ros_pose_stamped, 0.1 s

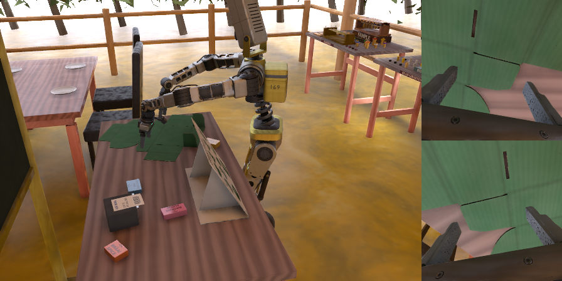R 597 -177 46, 19 6 -98, -4 100 6, 100. L 591 158 47, 20 -6 -98, -2 100 -6, 100. Base. Camera -50 1798 906, 16 -88 -45, -99 -17 -2
right_pose: {position: {x: 0.5973, y: -0.1769, z: 0.0458}, orientation: {x: -0.015, y: 0.995, z: 0.030, w: 0.096}}
right_gripper: {position: 0.0999}
left_pose: {position: {x: 0.5906, y: 0.1580, z: 0.0465}, orientation: {x: -0.011, y: 0.994, z: -0.031, w: 0.101}}
left_gripper: {position: 0.1005}
base: {forward: 0.0000, left: 0.0000, turn_left: 0.000}

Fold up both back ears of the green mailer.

right_pose: {position: {x: 0.6097, y: -0.1815, z: 0.0218}, orientation: {x: -0.014, y: 0.994, z: 0.024, w: 0.102}}
left_pose: {position: {x: 0.6020, y: 0.1621, z: 0.0235}, orientation: {x: -0.012, y: 0.994, z: -0.025, w: 0.109}}
base: {forward: 0.0001, left: 0.0000, turn_left: 0.000}
